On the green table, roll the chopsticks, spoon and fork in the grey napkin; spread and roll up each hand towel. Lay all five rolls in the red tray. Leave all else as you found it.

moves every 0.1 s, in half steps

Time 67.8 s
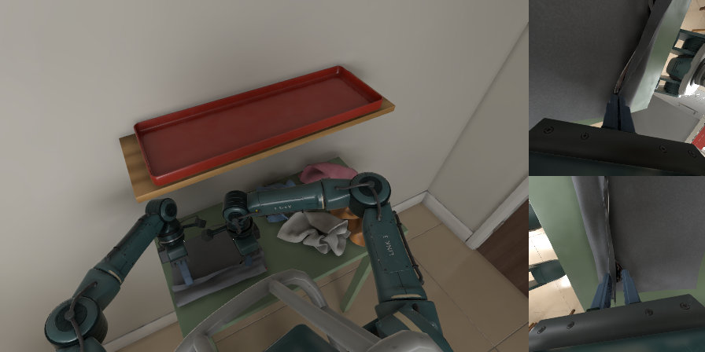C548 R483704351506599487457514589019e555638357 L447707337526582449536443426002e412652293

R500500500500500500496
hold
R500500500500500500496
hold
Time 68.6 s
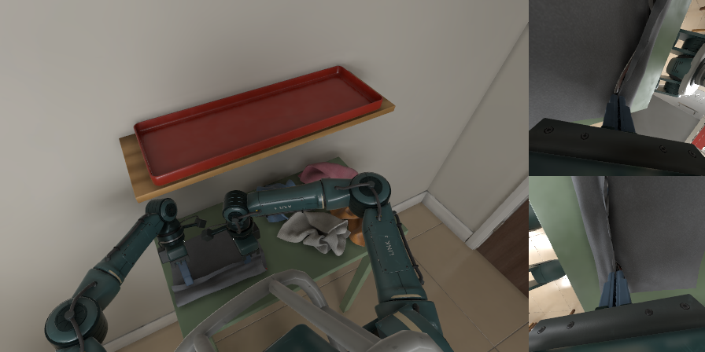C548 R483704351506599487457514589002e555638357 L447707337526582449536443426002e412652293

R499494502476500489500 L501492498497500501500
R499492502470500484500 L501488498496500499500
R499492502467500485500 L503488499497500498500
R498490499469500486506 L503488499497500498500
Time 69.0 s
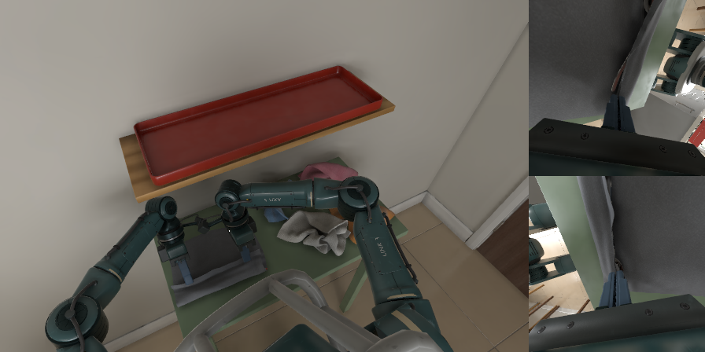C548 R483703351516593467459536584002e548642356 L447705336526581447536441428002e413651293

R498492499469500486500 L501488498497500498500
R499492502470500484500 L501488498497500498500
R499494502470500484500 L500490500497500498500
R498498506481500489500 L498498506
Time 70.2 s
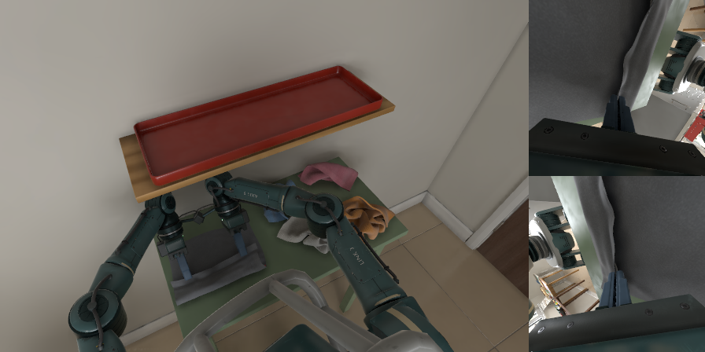C548 R481705356527578443466563570002e532651352 L445707340528578443534437430002e420654297

hold
hold
R500502500502500501514 L500498500502500501514
R500502500503500502500 L499498502503500502500
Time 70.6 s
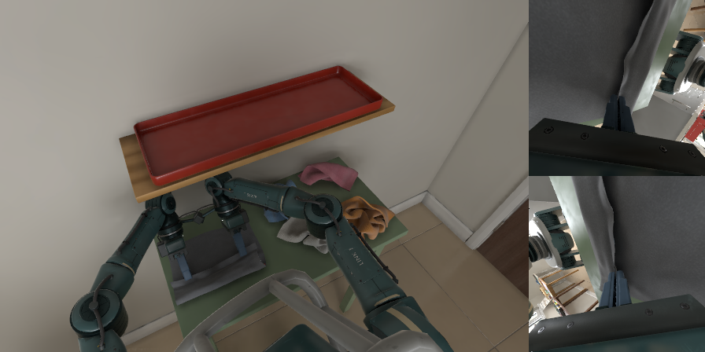C548 R480706356527578444466563570003e532652352 L445707341527578444534437430003e420654297

R499502502503500502500 L499498502504500501500
R498502503505500503500 L501498503504500501500
R497502508508500503500 L497498508508500503500
R495502514509500504500 L494496513510500507500
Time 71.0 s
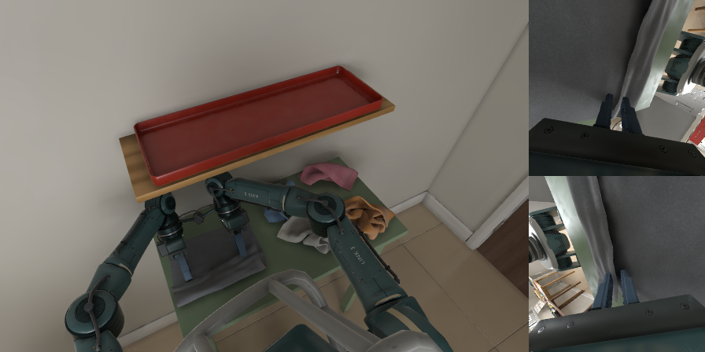C548 R480706357526580446465560572016e533651353 L445707341527580446535440428016e418653297

R493502517509500504500 L491496516510500507500
R492502519511500505512 L491496516511500505512
R491496523516500509500 L489492519517500507500
R495488528524500511500 L484486523522500510500
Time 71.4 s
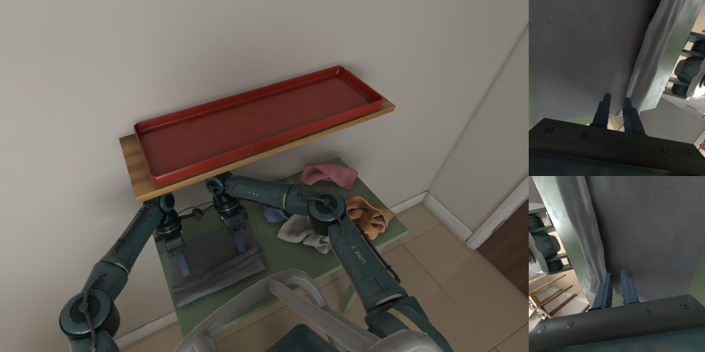C548 R478706361522586455462550578016e534649353 L443706345522587455538450422026e417651296

R496484531525500513500 L483484525524500511500e482468488
R497486529524500511500 L484486523524500511500
R496492519514500507500 L490490515514500507500
R498496506
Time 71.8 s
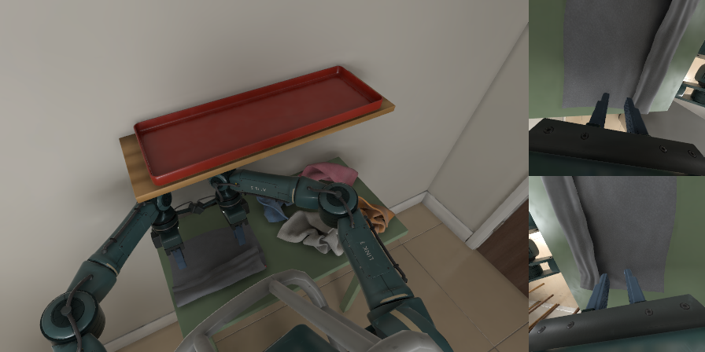C548 R478704367515594469459535584028e539644354 L440703349516594469541465416028e413646294

hold
hold
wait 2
R499504519511500505500 L490504518513500506500
R497508537522500510500 L481506535524500511500
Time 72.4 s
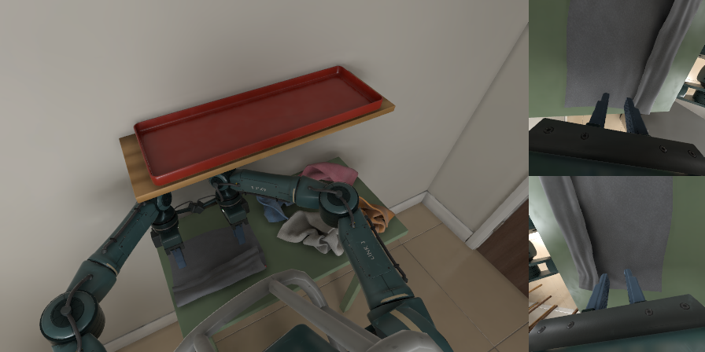C548 R477704368514595472458531585028e540644355 L439703351514595472542469415028e413645293

R497508544527500514500 L476506542529500515500
R497508544527500514500e527480504 L478508543529500515500
R498506545527500514500e527482504 L478508543527500514500
R496506541525500513500 L478506539525500513500
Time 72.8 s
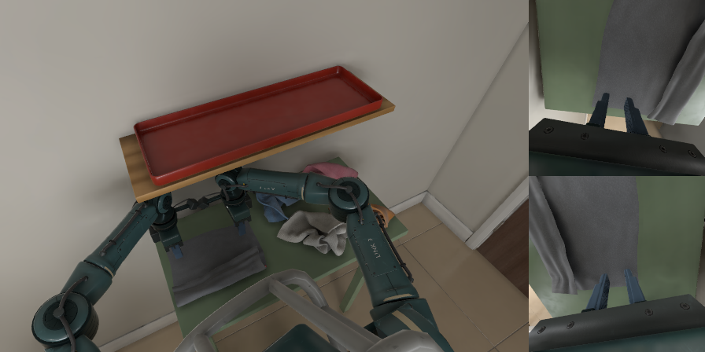C548 R477705378504600492456509590028e545640356 L434705360504600492544492411028e412644292

R497504525516500509500 L487504525516500509500
L496502509508500503500
hold
hold
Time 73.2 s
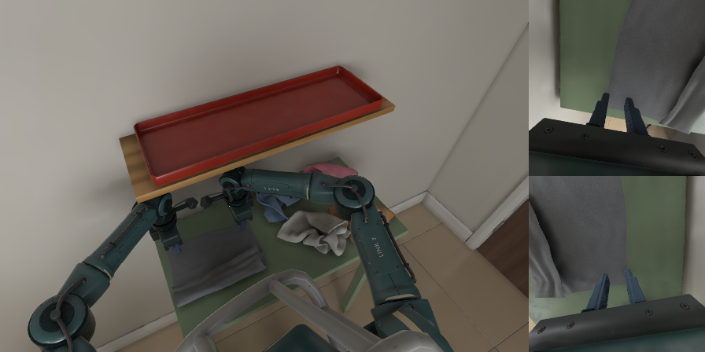C548 R476706381500600499456501590028e547640356 L433705364500600501544500410028e411644291

R501510503 L499508502
R498518506 L497516505
R497522508 L495520507
R495520507503500499500 L497520508
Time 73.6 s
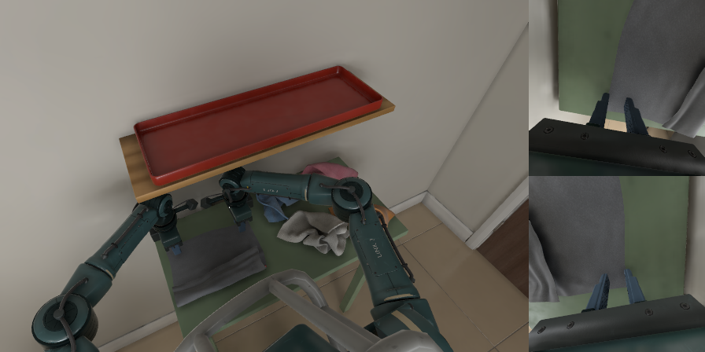C548 R476709382500600499456501590028e546642356 L432708364500600500544500410028e411645292

R498516503 L499518504
R499512502 L500514500
R500508500 L498508499
R500506500
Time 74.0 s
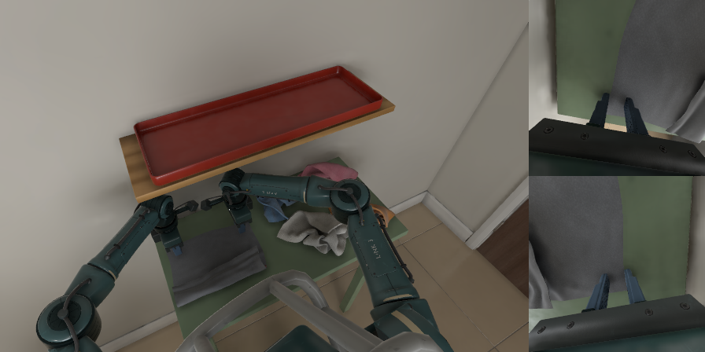C548 R476711383500600500456500590028e545643356 L432710365500600501544501410028e412647292

hold
hold
L498506499
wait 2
R500506500498500499496 L498506499497500501496
hold
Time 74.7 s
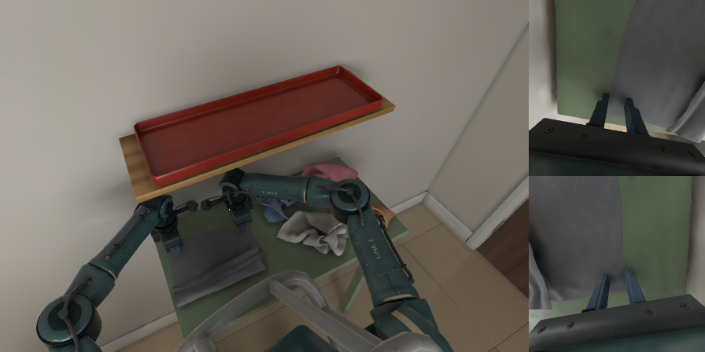C548 R476711383500600500456500590028e545643356 L432710365500600501544500410028e412647293

R501506498
L499506497500500500500
hold
hold
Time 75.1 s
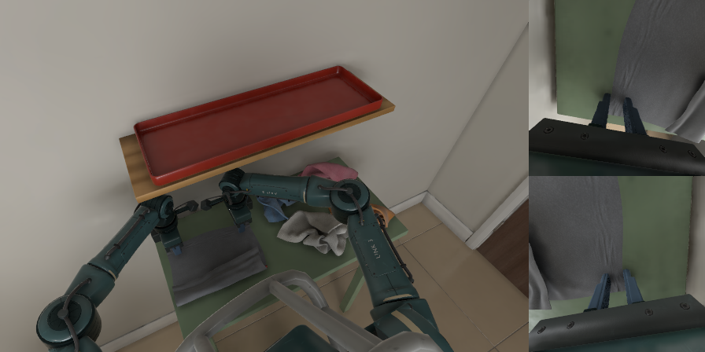C548 R476711383500600500456500590024e545643356 L432710365500600500544500410024e412647292

hold
R501506498500500500496 L498506499500500500497
hold
hold
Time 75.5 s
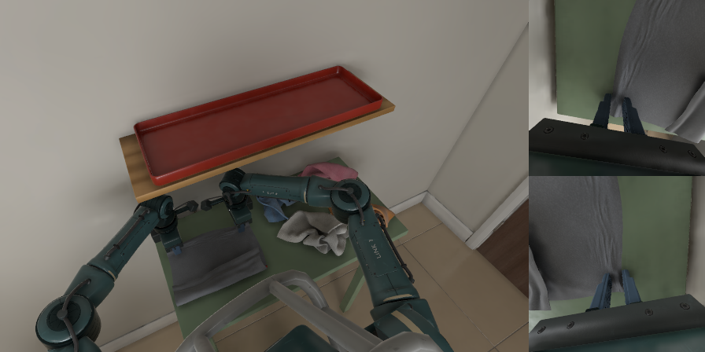C548 R476711382500600500456500590020e546643356 L432710365500600501544500410021e412647292

hold
hold
hold
hold
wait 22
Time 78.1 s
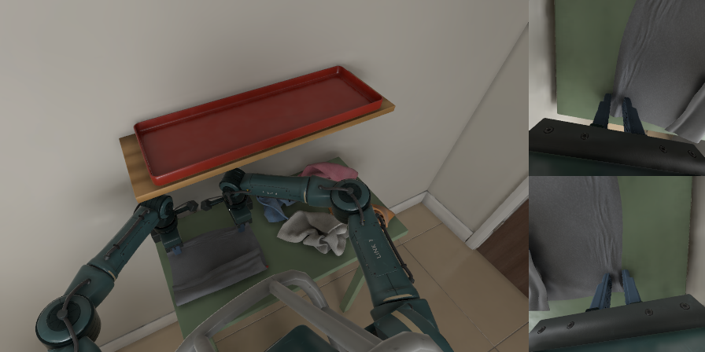C548 R476711382500600500456500590020e546643356 L432710365500600501544500410021e412647292

hold
hold
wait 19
R503506499498500499497 L499506497497500501496
hold
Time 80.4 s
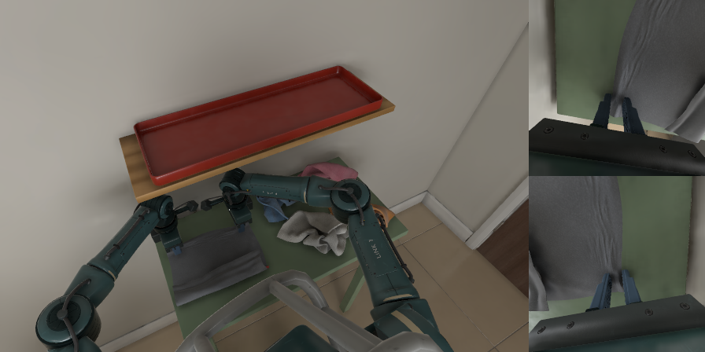C548 R476711382500600500456500590020e546643356 L432710365500600500544500410018e412647292

R502506497
L500506500500500500500
R503506499
hold
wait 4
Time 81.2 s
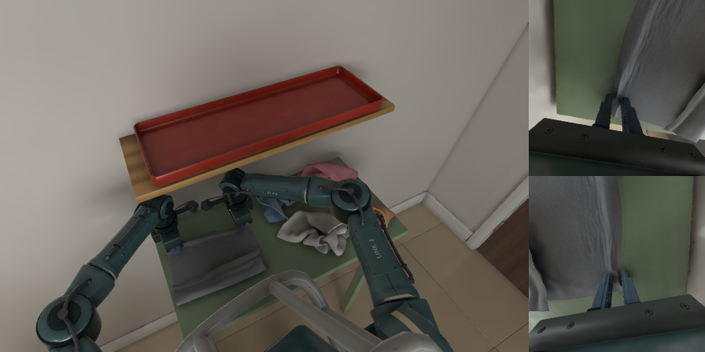C548 R476711382500600500456500590017e546643356 L432710365500600500544500410017e412647292

hold
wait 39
R503506499498500499496 L499506497500500500496
hold
hold
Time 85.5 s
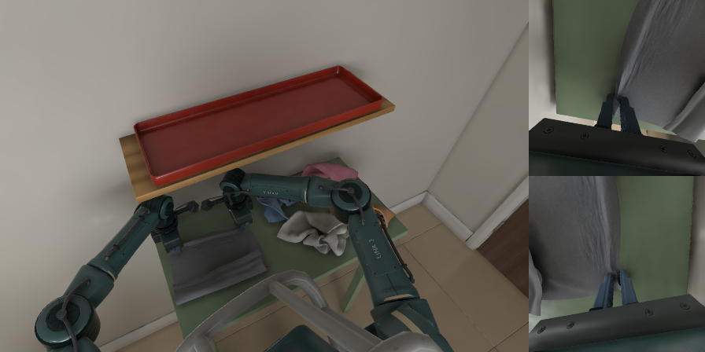C548 R476711382500600500456500590013e546643356 L432710364500600501544500410013e411647292

hold
R503506499501500498497 L500506500497500501497
R504506498501500498497 L499506497497500501497
R504506498498500499497 L499506497500500500497
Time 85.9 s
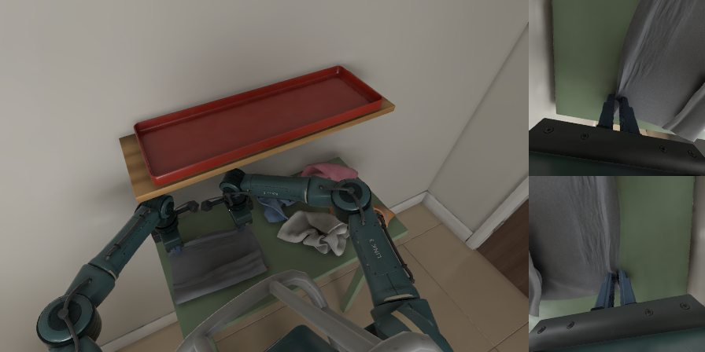C548 R476711382500600500456500590010e546643356 L432710364500600500544500410010e412647292

R503506499498500499500
R502506501498500499497 L498506499500500500497
hold
hold
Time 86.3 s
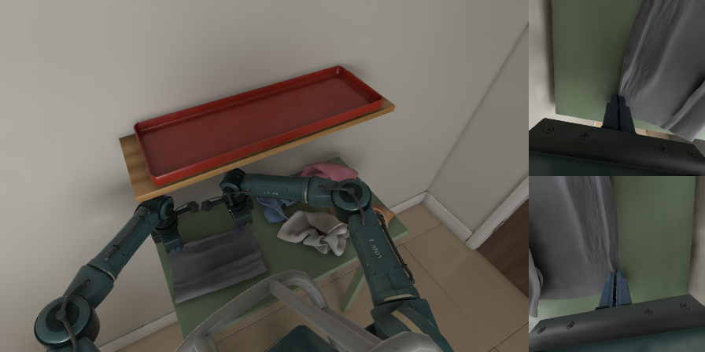C548 R476711382500600499456500590002e546643356 L432710364500600500544500410002e411647292

hold
hold
R502506501501500498506 L498506499499500502506
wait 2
L498506499498500499500
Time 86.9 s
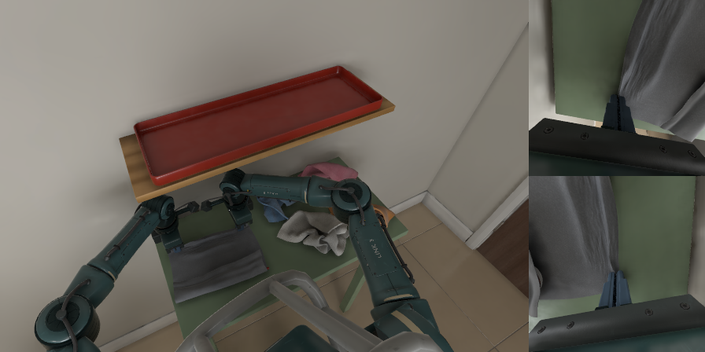C548 R476711382500600500456500590002e546643356 L432710364500600500544500410002e411647292

hold
hold
R502492497502500501500 L501492496502500501500e493486493
R504480491505500503500 L504480491505500503500e486478488
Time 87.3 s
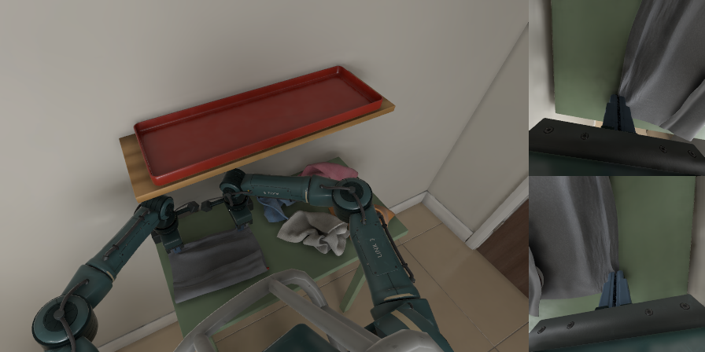C548 R476710381499600501456499590002e547642356 L433709364500600501544501410002e411646292

R505470486508502503500 L505470486507500505500e482472483
R505468482508502503500 L507472483507500505500e482476483
R507470478509500504500 L509474480509500504500
R512474472511500505500 L513476475511500505500
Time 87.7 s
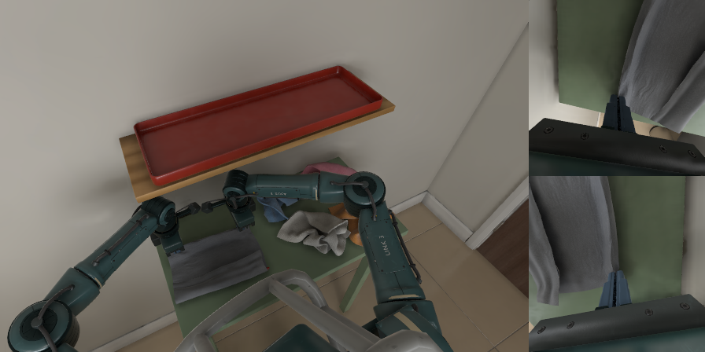C548 R478703377496600508456491590002e552637356 L434703359496600508544509410002e406640288

R514476466511500505500 L514476469511500505500
R515478464511500505500 L515478467511500505500
R514480461513500506500 L515480464513500506500
R516480462513500506500 L516482462513500506500
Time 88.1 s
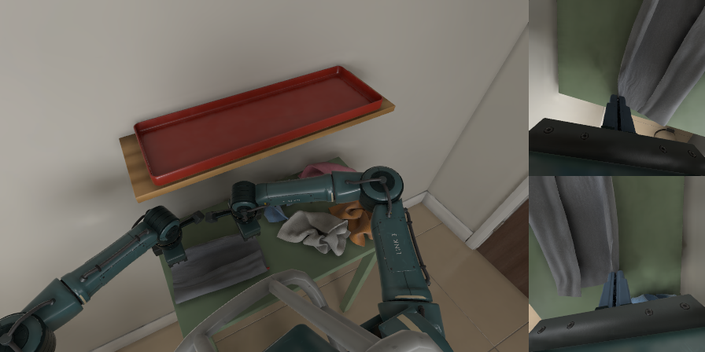C548 R481699369492598517457481588002e559632356 L437698352491598517543519412002e401636281

R517482461513500506500 L519484462513500506500
R518484459513500506500 L520488460513500506500
R518486459513500506500 L518490459513500506500e485482475
R517490458513500506500 L518492459513500506500e489480478
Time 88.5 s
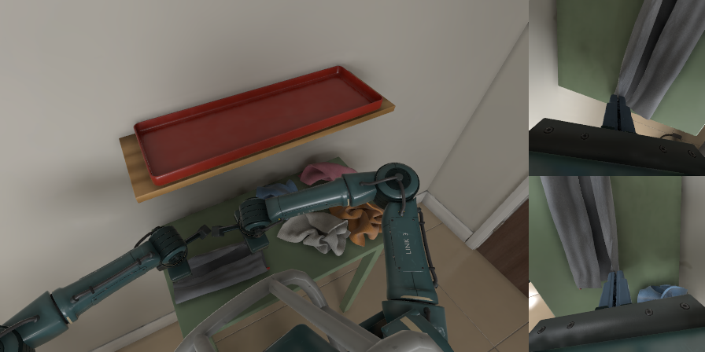C548 R485695360487595527458470586002e565629355 L441696343487595527542530414002e397632275

R517492458513500506500 L518494459513500506500
R517496461513500506500 L520498460513500506500
R518500464513500506500e511486495 L519502462513500506500
R517506465513500506500 L516506462513500506500
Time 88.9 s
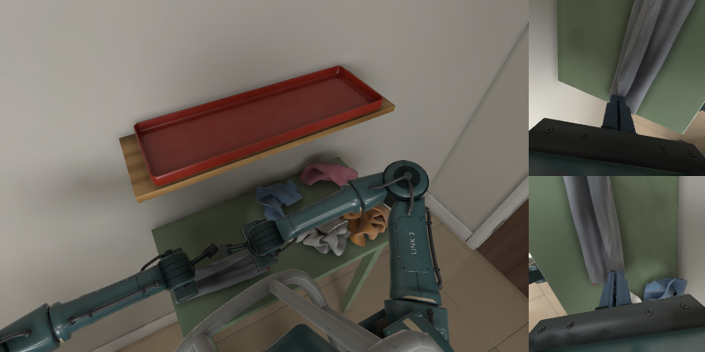C548 R489695352483592536460460582002e569626353 L445696335482591536540540418002e395630272

R514510466513500506500 L516510462513500506500
R513512467513500506500 L517514465511500505500
R513516470513500506500 L515516467511500505500
R513518470511500505500 L514518469511500505500
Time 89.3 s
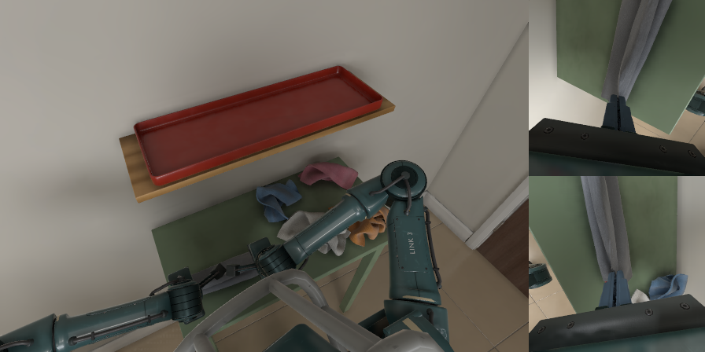C548 R492697345478587545462450578002e568626354 L449698327479587545539549422002e395631271

R511520474511500505500 L514520473510500507500
R510524478509500504500 L510522478508500506500
R510526482508500503500 L511526481508500506500
R509524484507500505500 L508526481508500503500
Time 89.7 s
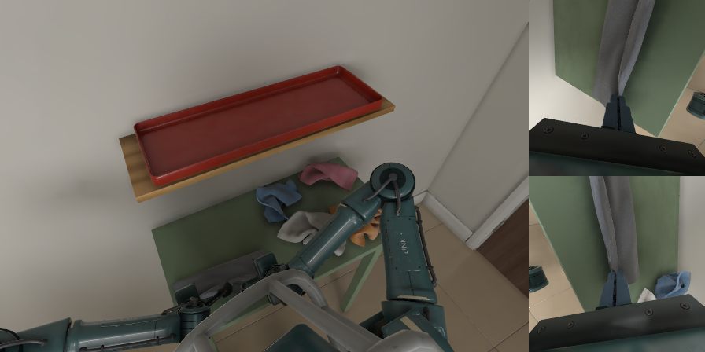C548 R494702341476583550464444575002e564629355 L451704322475583550536556426002e396634274

R504516491 L505516489
R501506496502500501500 L502506497502500501500
hold
hold
